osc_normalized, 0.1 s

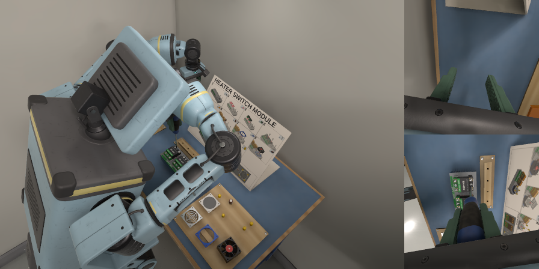R 378 70 212, 3 -5 -100, 96 29 1, 29. L 601 317 126, 1 0 -100, -100 0 -1, 51. Base. Camera 79 -553 973, 36 53 -76, 85 -53 4

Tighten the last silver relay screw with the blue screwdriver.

[0.000, -0.001, 0.000, 0.006, 0.006, 0.353, 1.00, 0.000, 0.000, 0.000, 0.000, 0.000, 0.000, 0.08, 0.000, 0.000, 0.000]
